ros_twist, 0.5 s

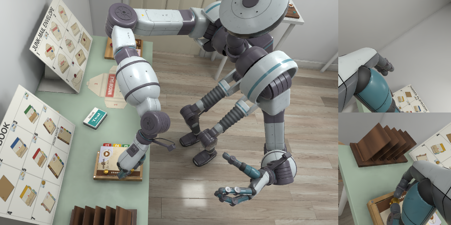R 748 194 842, 0 0 -100, 99 16 0, 4, tips 24 40 133, 27 73 135, 9 55 81. L 515 418 1033, 65 -76 8, -75 -65 -13, 119, tips 21 13 152, 30 -130 154, 6 -130 154. Base. Camera 928 509 1773, -41 -42 -81, -84 52 15

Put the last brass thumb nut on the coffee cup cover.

right_twist: {linear: {x: 0.000, y: 0.003, z: -0.013}, angular: {x: 0.00, y: 0.00, z: 0.00}}
right_gripper: {position: 0.000}
right_thumb: {thumb_x: 0.000, thumb_y: 0.000, thumb_z: 0.000}
right_index: {index_x: 0.000, index_y: 0.000, index_z: 0.000}
right_middle: {middle_x: 0.000, middle_y: 0.000, middle_z: 0.000}
left_twist: {linear: {x: 0.000, y: 0.000, z: 0.000}, angular: {x: 0.00, y: 0.00, z: 0.00}}
left_gripper: {position: 0.119}
left_thumb: {thumb_x: 0.000, thumb_y: 0.000, thumb_z: 0.000}
left_index: {index_x: 0.000, index_y: 0.000, index_z: 0.000}
left_middle: {middle_x: 0.000, middle_y: 0.000, middle_z: 0.000}
cmd_vel: {linear: {x: 0.000, y: 0.000}, angular: {z: 0.000}}
